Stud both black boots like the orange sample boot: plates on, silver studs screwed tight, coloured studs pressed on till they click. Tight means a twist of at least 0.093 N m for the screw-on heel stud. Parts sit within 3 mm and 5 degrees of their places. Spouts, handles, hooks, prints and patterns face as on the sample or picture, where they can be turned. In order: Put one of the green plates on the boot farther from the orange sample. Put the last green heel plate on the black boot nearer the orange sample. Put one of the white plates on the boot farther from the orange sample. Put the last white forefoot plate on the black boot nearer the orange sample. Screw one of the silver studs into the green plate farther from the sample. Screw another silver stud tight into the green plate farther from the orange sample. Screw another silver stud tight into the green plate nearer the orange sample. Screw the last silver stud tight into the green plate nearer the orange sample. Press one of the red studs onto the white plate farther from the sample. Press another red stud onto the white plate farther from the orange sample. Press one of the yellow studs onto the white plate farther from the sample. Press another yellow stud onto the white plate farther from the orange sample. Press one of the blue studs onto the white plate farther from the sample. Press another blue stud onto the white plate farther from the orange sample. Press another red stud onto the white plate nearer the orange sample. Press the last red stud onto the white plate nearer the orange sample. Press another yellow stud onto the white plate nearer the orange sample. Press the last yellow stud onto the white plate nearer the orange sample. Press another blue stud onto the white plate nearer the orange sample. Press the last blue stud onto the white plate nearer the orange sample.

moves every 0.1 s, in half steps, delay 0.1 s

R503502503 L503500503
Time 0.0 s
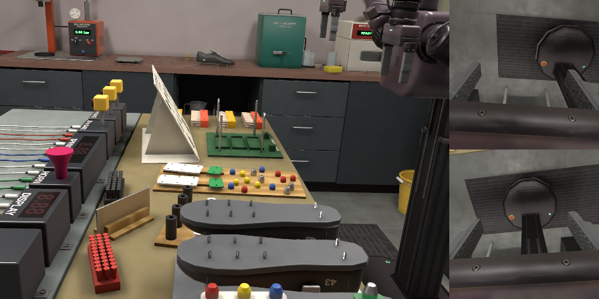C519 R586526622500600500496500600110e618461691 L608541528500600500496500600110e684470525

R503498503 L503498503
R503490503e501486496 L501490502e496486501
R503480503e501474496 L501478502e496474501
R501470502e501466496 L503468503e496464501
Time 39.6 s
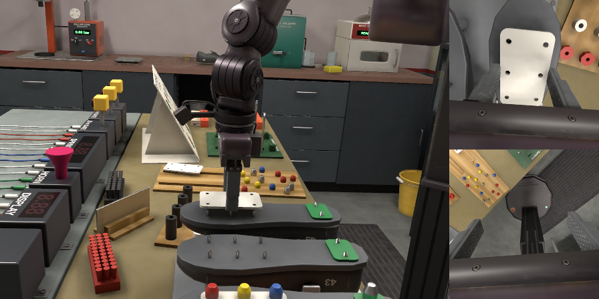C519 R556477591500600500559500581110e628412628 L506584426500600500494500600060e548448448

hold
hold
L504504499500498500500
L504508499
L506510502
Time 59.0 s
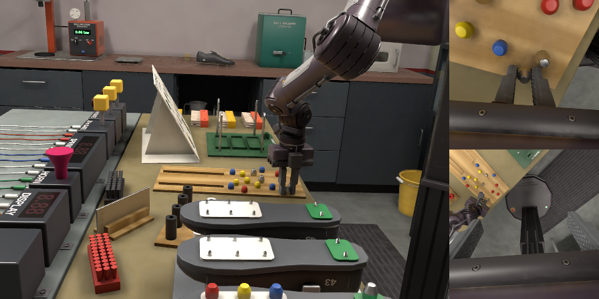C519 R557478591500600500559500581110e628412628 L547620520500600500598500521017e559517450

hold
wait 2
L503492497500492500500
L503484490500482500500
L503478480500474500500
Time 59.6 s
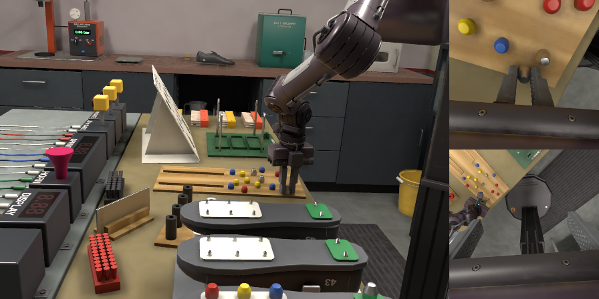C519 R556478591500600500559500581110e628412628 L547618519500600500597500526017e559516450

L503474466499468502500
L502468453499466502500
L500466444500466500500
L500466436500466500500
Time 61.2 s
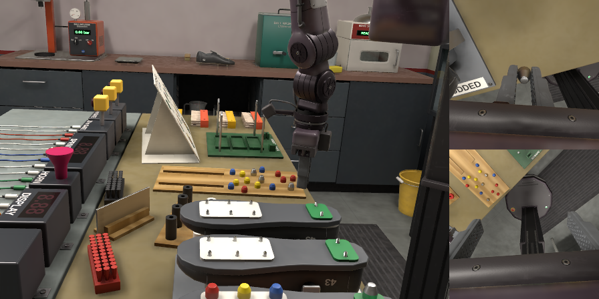C519 R557477591500600500559500581110e628412628 L546591466500600501530499595017e532448464

L505476427498466499500
L503478426500468500500
L503480424500468500500
L504482431500466500500
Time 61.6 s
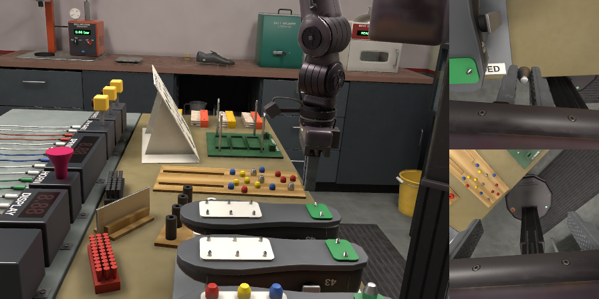C519 R556478591500600500559500581110e628412628 L545585449500600501504499600017e533444465

L502486438499466502500
L504494447499468502500
L503502457500468500500
L503506474500472500500
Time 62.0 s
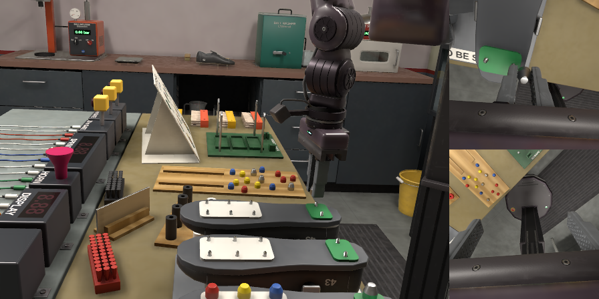C519 R557478591500600500559500581110e628412628 L545583436500600500478499598017e535443463

L504508486498480499500e500512494
L503508495498490499500e496512499
L504504499500496500500
hold
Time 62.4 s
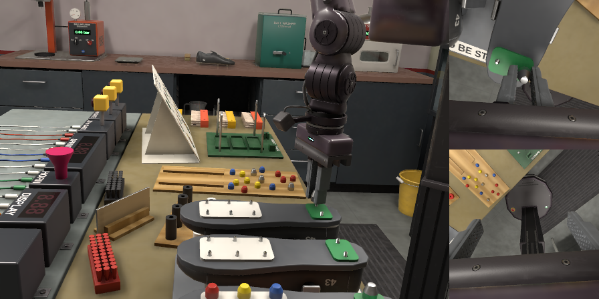C519 R556478591500600500559500581110e628413628 L545584433500600500465500594017e536445461

hold
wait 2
L506504502
L506506502
L506508502
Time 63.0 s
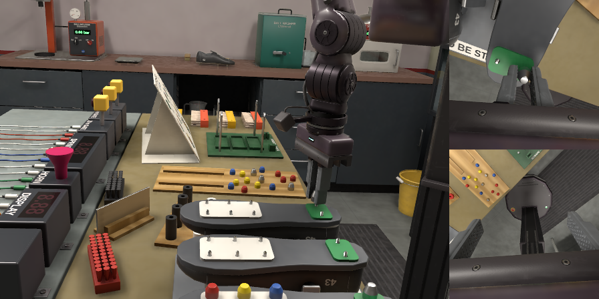C519 R557478591500600500559500581110e628412628 L545585433500600500465500594017e536445461

L506510502
L506510502
L504510501
L504508501
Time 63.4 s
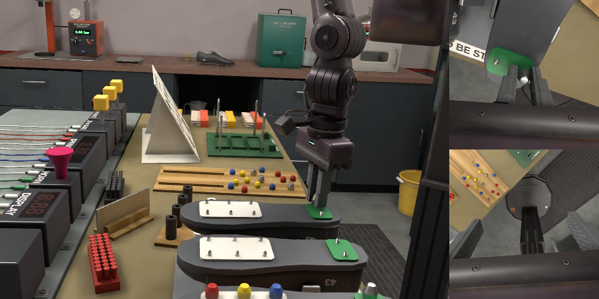C519 R557478591500600500559500581110e628412628 L546586433500600500465500594017e536446460

hold
hold
hold
L504508501500546500500
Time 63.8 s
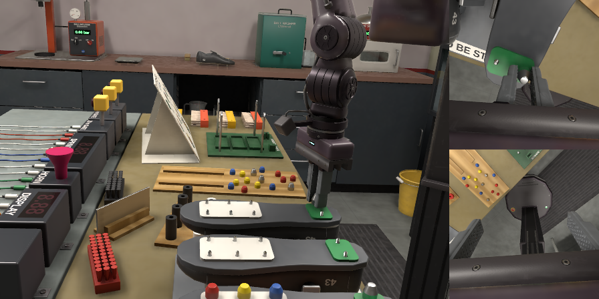C519 R557478591500600500559500581110e628412628 L546586433500600500465500594017e536447460

L504508501500594500500
L504508499500608500500e480518513
L504508499500610500500e480520513
L504508499500610500500e482518512
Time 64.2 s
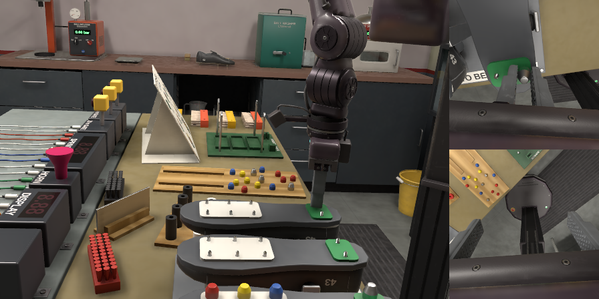C519 R557478591500600500559500581110e628412628 L546586433500600500530500595017e534448462

L504508499500610500500e484518512
L504508499500610500500e484518514
L504508499500610500500e487516511
L504508499500610500500e495508503
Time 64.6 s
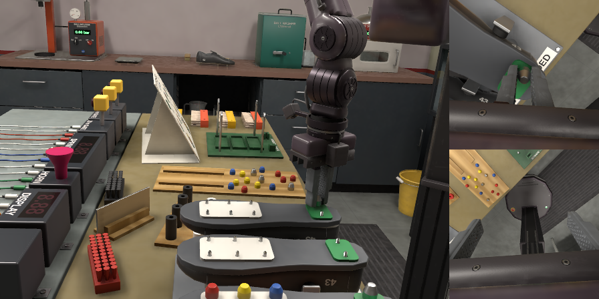C519 R557478591500600500559500581110e628412628 L546586433500600500591500542017e530451465

L504508499500610500500e498506499
L504508499500610500500e501504498
L504508499500610500500e498506499
L504508499500610500500e501504498
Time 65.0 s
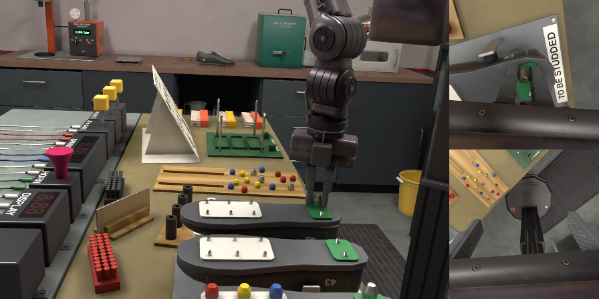C519 R557478591500600500559500581110e628412628 L546586433500600500592500460017e529452466

L502508499500610500500e501502498
L502508499500610500500e501504498
L502508499499610502500e498506499
L502508499499610502500e498504499
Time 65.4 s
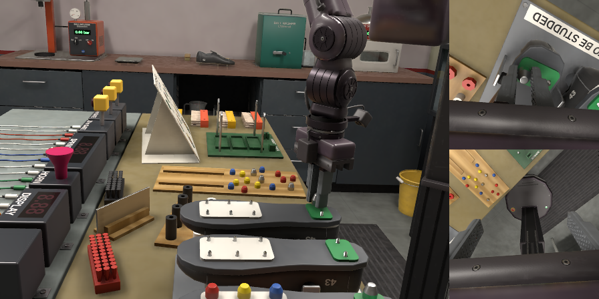C519 R557478591500600500559500581110e628412628 L546586433500600500532500405017e529452466

L502508499500610500500e501504496
L502508499500610500500e501502496
L502508499500610500500e501502498
L502508499500610500500e501504498
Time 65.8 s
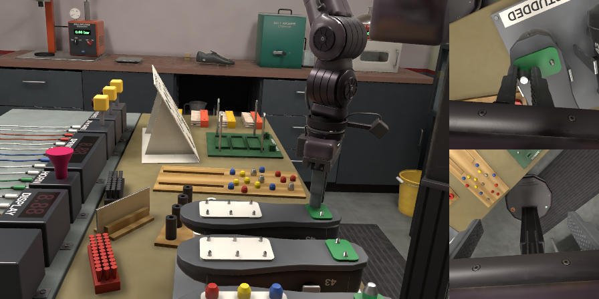C519 R557478591500600500559500581110e627412628 L546586433500600500451500413017e529452466

L502508499500610500500e501504498
L502508501500608500500e498504501
L502508501500610500500e501502498
L502508501500610500500e498502501
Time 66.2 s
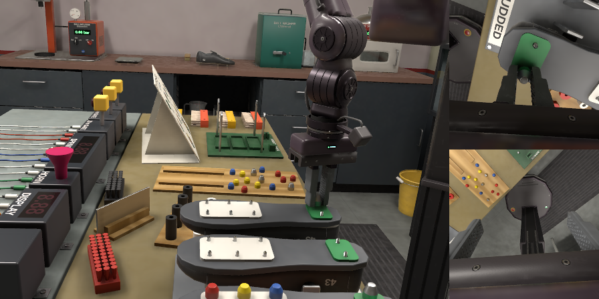C519 R557478591500600500559500581110e628412628 L546586433500600500403500477017e529452466

L502508501500606500500
L502508501500588500500
L502508501500564500510
L502508501500536500500
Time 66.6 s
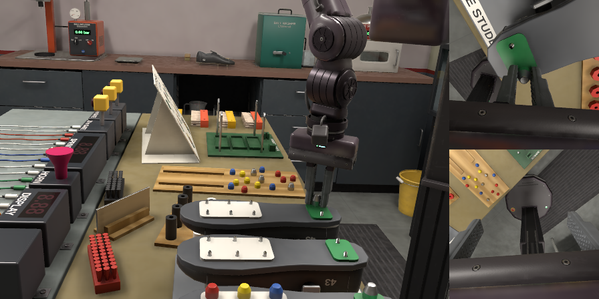C519 R557478591500600500559500581110e628412628 L546586433500600500412500547017e528453467

hold
hold
L506502500500494500500
L506500500500454500500
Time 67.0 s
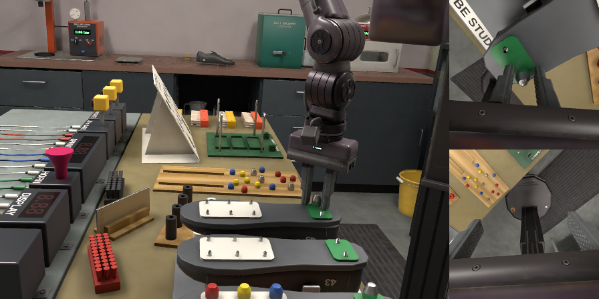C519 R556478591500600500559500581110e628412628 L545587433500600500416500555027e527454468

L506500500500412500500
L506500502500396500500
L506500502500392500500
L504500499500392500500
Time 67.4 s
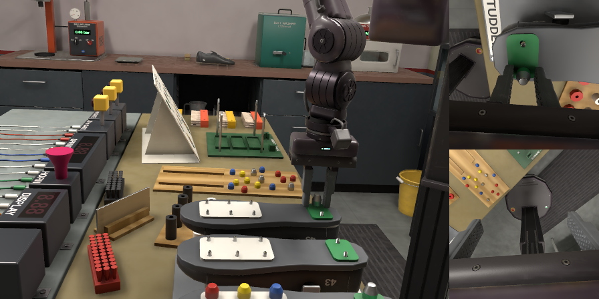C519 R557477591500600500559500581110e628412628 L546587433500600500400500493027e530452465

L504500499500392500500
L504498501499392502500e511492490
L504498501500392500500
L504500499500392500500
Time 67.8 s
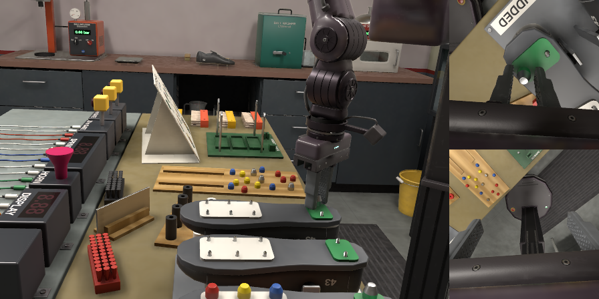C519 R557477591500600500559500581110e628412628 L546587433500600500439500421027e533449462

L504502501500392500500
L506502502500392500500
L506502502500392500500
L504500501500392500500
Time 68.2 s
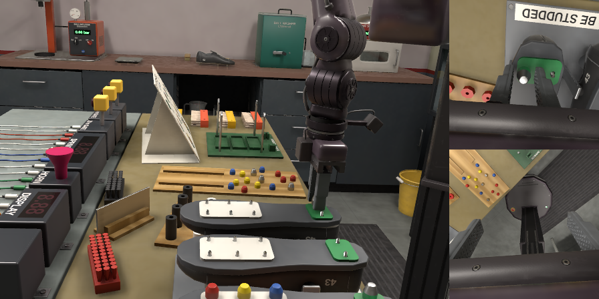C519 R557478591500600500559500581110e628412628 L546587433500600500518500402027e537446459

L504500499500392500500
L504502499500394500500
L504502501500394500500
L504500501500392500500
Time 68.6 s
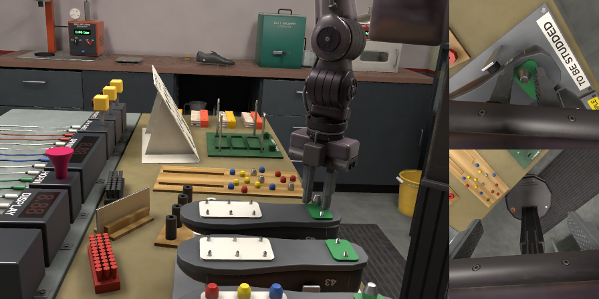C519 R557478591500600500559500581110e628412628 L546587433500600500585500447027e541445455

L504500499500392500500
L504502499500392500500
L506502502500392500500e511504488
L506500502500392500500
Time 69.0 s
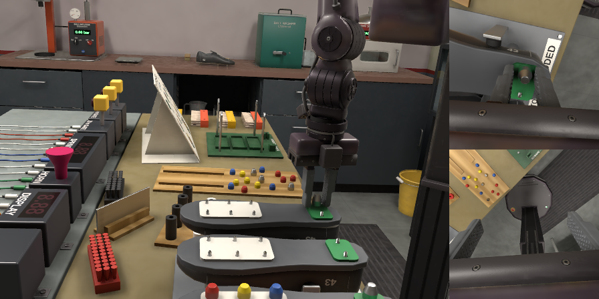C519 R557478591500600500559500581110e628412628 L545587433500600500596500527027e546443452

L504500501500392500500
L504502501500394500500
L504502499500392500500
L504500499500392500500
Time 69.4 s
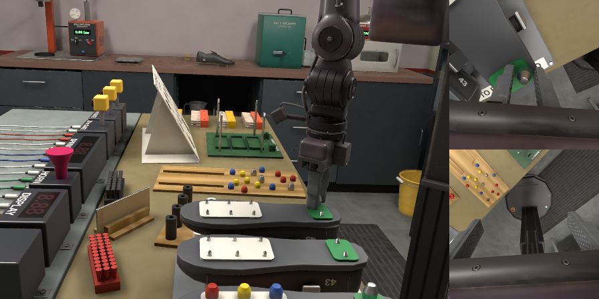C519 R556478591500600500559500581110e628412628 L546587433500600500545500590027e550442450

L504500499500392500500
L504502501502392501500
L504502499500400500500
L504502499500438500500
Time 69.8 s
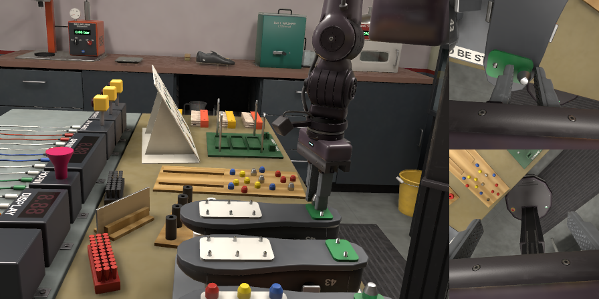C519 R557478591500600500559500581110e628412628 L546587433500600500464500593027e555442447

hold
hold
L506500502500502500473
hold
L504502501500500500500
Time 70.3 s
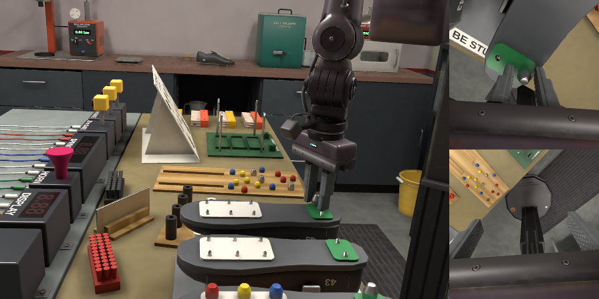C519 R556478591500600500559500581110e628412628 L546587433500600500448500585027e557442446

L504502499
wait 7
L506502500
hold
hold
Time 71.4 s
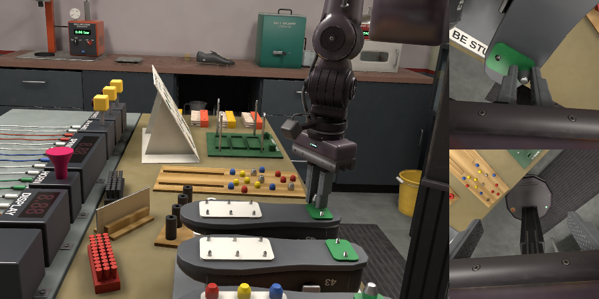C519 R556478591500600500559500581110e628412628 L546587433500600500448500585016e557442446

L506502500500546500500
L506502500500594500500
L506502500500608500500
L506502500500608500500
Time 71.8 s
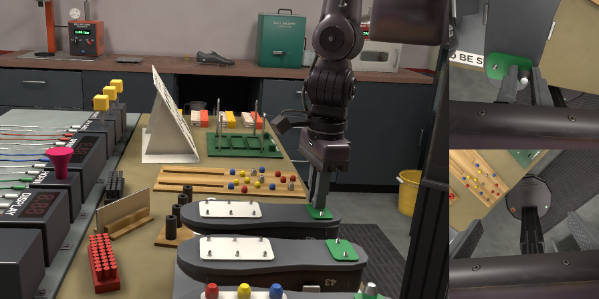C519 R556478591500600500559500581110e628412628 L546587433500600500491500600016e554442447

L506502500500608500500
L504502499500610500500
L504502499500610500500
L505502497500608500500
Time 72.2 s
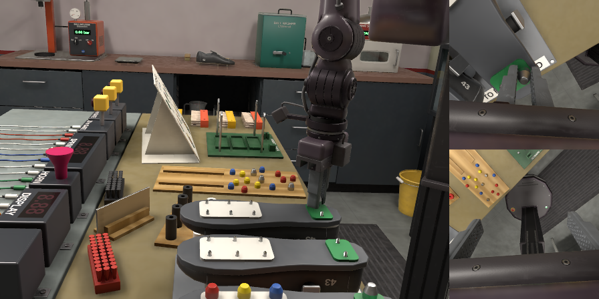C519 R557478591500600500559500581110e628412628 L546587433500600500568500574016e550442450

L505502497500608500500
L505502497500608500500
L505502497500608500500
L505502497499610502500e473512516
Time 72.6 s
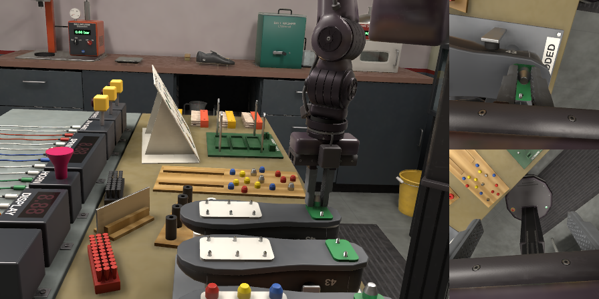C519 R556478591500600500559500581110e628412628 L546587433500600500600500500016e545443453

L505502497499610502500
L505502497500608500500
L504502499500608500500
L504502499499608502500
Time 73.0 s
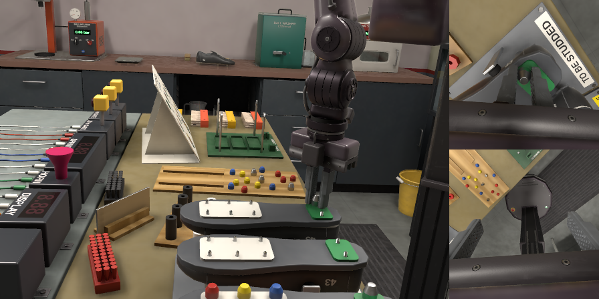C519 R556478591500600500559500581110e628412628 L546587433500600501567500425016e540445456

L504502499499608502500
L504502499500610500500
L504502499500610500500
L504502499499608502500
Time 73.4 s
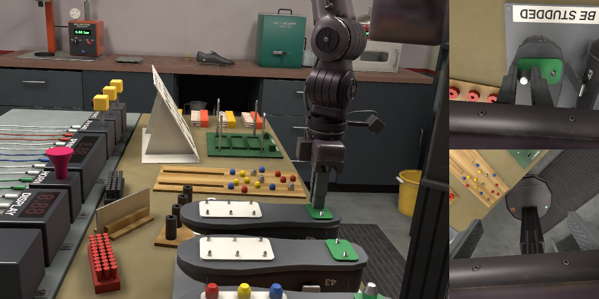C519 R557478591500600500559500581110e628412628 L546587433500600501489501401016e537447459

L504502499499608502500
L504502499500608500500
L504502499500608500500e478516519
L504502499499608502500
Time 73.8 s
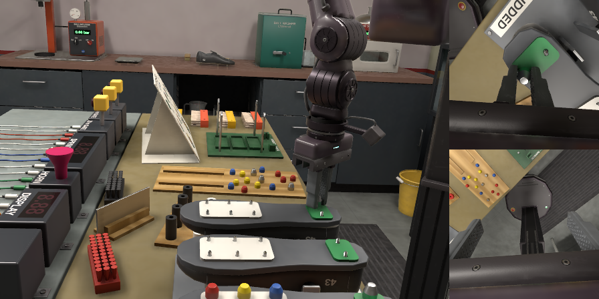C519 R556478591500600500559500581110e628412628 L546587433500600501419500441016e533449462

L504502499499608502500
L504502499499608502500
L504502499499608502500
L504502499500600500511
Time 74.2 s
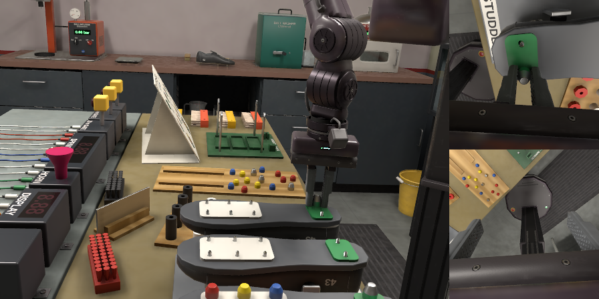C519 R556478591500600500559500581110e628412628 L546587433500600501402500521016e529452465

L504502499500562500500
L504502499499522502500
hold
L506502502500492500500
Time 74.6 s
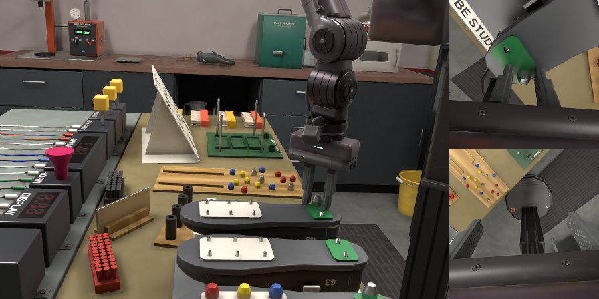C519 R557478591500600500559500581110e628412628 L546587433500600500417499556027e528454467

L506500502500452500500
L506500502500412500500e508490494
L503500503500396500500
L504500501500392500500
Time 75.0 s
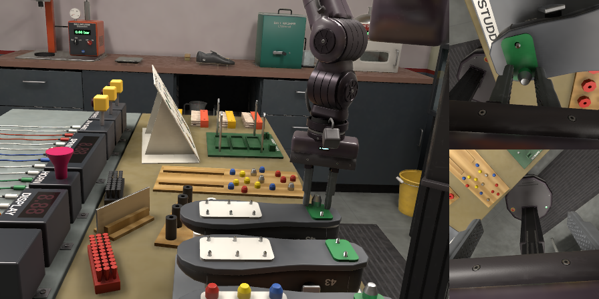C519 R556478591500600500559500581110e628412628 L546587433500600500401500514027e529453466

L504500501500392500500
L504500499500392500500
L504500499500392500500
L504500501500392500500
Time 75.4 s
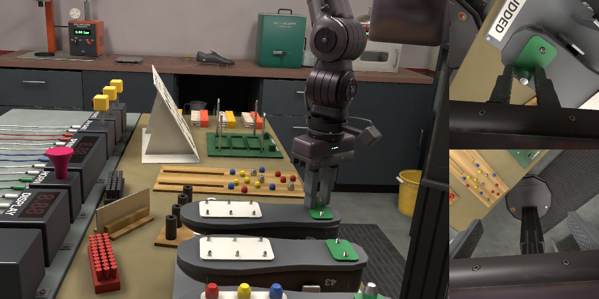C519 R557477591500600500559500581110e628412628 L546587433500600500424500435027e533449463

L504500501500392500500
L504500501499392502500
L504502501499392502500e511496488
L506502500500392500500
